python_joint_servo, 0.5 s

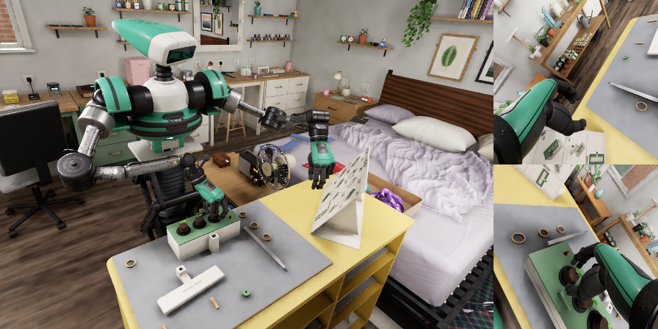R joints 61 38 -84 121 30 -70 56, 402 2 920, 2 -3 -100, 87 49 1, 42, tips 15 18 124, 24 75 126, 6 75 125, -10 41 63, -21 39 57. L joints 61 45 -36 81 67 -78 -10, 604 276 1077, -1 1 -100, -87 50 1, 41, tips 15 -19 125, 24 -75 125, 7 -75 126, -10 -40 66, -22 -39 60. Torso joints 328. Base. Camera 1116 -424 1583, -69 54 -48, 59 80 6
right.servo_j([1.067, 0.662, -1.460, 2.107, 0.526, -1.222, 0.982])
right.gripper.move(0.042)
right.move_thumb(0.015, 0.018, 0.124)
right.move_index(0.024, 0.075, 0.126)
right.move_middle(0.006, 0.075, 0.125)
right.move_ring(-0.010, 0.041, 0.063)
right.move_little(-0.021, 0.039, 0.057)
left.servo_j([1.068, 0.781, -0.635, 1.405, 1.175, -1.354, -0.176])
left.gripper.move(0.041)
left.move_thumb(0.015, -0.019, 0.125)
left.move_index(0.024, -0.075, 0.125)
left.move_middle(0.007, -0.075, 0.126)
left.move_ring(-0.010, -0.040, 0.066)
left.move_little(-0.022, -0.039, 0.060)
torso.move(0.328)
base.move(0.000, 0.000, 0.000)

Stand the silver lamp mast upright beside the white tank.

right.servo_j([1.165, 0.668, -1.410, 2.169, 0.652, -1.306, 0.976])
right.move_middle(0.006, 0.074, 0.125)
right.move_ring(-0.010, 0.040, 0.065)
right.move_little(-0.021, 0.039, 0.060)
left.servo_j([1.070, 0.782, -0.634, 1.406, 1.175, -1.355, -0.176])
left.move_little(-0.021, -0.039, 0.060)
